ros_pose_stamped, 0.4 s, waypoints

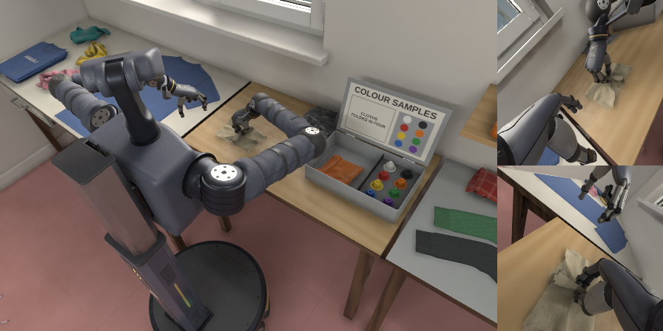R 498 106 18, -2 1 -100, 6 100 1, 1, tips 16 42 121, 23 59 124, 6 58 123, -9 40 61, -21 40 55. L 424 290 114, 0 -1 -100, -88 48 0, 80, tips 14 1 124, 24 -94 126, 7 -94 125, -10 -40 66, -21 -39 60. Base. Camera -259 -649 1006, 47 47 -75, 61 -79 -11
right_pose: {position: {x: 0.4983, y: 0.1062, z: 0.0179}, orientation: {x: -0.031, y: -0.999, z: -0.003, w: 0.010}}
right_gripper: {position: 0.0010}
right_thumb: {thumb_x: 0.0161, thumb_y: 0.0421, thumb_z: 0.1212}
right_index: {index_x: 0.0228, index_y: 0.0585, index_z: 0.1239}
right_middle: {middle_x: 0.0061, middle_y: 0.0577, middle_z: 0.1234}
right_ring: {ring_x: -0.0094, ring_y: 0.0403, ring_z: 0.0610}
right_little: {little_x: -0.0207, little_y: 0.0400, little_z: 0.0553}
left_pose: {position: {x: 0.4243, y: 0.2898, z: 0.1142}, orientation: {x: 0.509, y: -0.861, z: 0.003, w: 0.003}}
left_gripper: {position: 0.0799}
left_thumb: {thumb_x: 0.0145, thumb_y: 0.0012, thumb_z: 0.1244}
left_index: {index_x: 0.0240, index_y: -0.0937, index_z: 0.1255}
left_middle: {middle_x: 0.0067, middle_y: -0.0937, middle_z: 0.1251}
left_ring: {ring_x: -0.0099, ring_y: -0.0401, ring_z: 0.0658}
left_little: {little_x: -0.0214, little_y: -0.0390, little_z: 0.0596}
base: {forward: 0.0000, left: 0.0000, turn_left: 0.000}

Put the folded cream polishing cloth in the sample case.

right_pose: {position: {x: 0.4983, y: 0.1062, z: 0.0259}, orientation: {x: -0.032, y: -0.999, z: -0.003, w: 0.009}}
right_gripper: {position: 0.0000}
right_thumb: {thumb_x: 0.0171, thumb_y: 0.0542, thumb_z: 0.1173}
right_index: {index_x: 0.0218, index_y: 0.0505, index_z: 0.1220}
right_middle: {middle_x: 0.0061, middle_y: 0.0507, middle_z: 0.1213}
right_ring: {ring_x: -0.0095, ring_y: 0.0412, ring_z: 0.0574}
right_little: {little_x: -0.0211, little_y: 0.0408, little_z: 0.0520}
left_pose: {position: {x: 0.4240, y: 0.2889, z: 0.1140}, orientation: {x: 0.511, y: -0.860, z: 0.003, w: 0.003}}
left_thumb: {thumb_x: 0.0146, thumb_y: 0.0006, thumb_z: 0.1244}
left_index: {index_x: 0.0239, index_y: -0.0924, index_z: 0.1255}
left_middle: {middle_x: 0.0066, middle_y: -0.0924, middle_z: 0.1251}
left_ring: {ring_x: -0.0100, ring_y: -0.0401, ring_z: 0.0650}
left_little: {little_x: -0.0210, little_y: -0.0391, little_z: 0.0589}
